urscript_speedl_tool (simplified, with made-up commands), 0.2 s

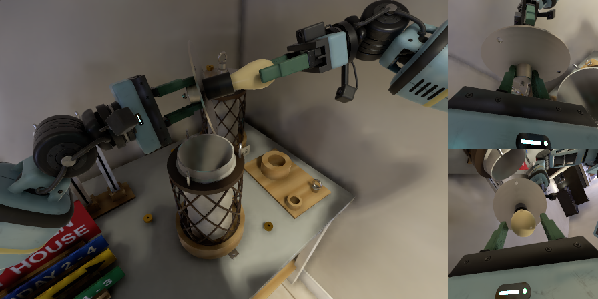R 64 148 371, -94 26 -21, 12 -33 -94, 68. L -53 179 355, 81 -8 58, 25 94 -21, 33. Base. Head -12 41. Camera 1356, 0 66 75, 100 0 0

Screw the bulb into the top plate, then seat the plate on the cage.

right: speedl(in_tool([-0.001, -0.001, -0.137, 0.00, 0.00, 0.00]), a=5)
right: rq_move(97)
left: speedl(in_tool([0.019, -0.010, 0.000, -0.27, -0.05, 0.43]), a=5)
left: rq_move(255)
set_base([0.000, 0.000, 0.00])
set_head([0.00, 0.00])
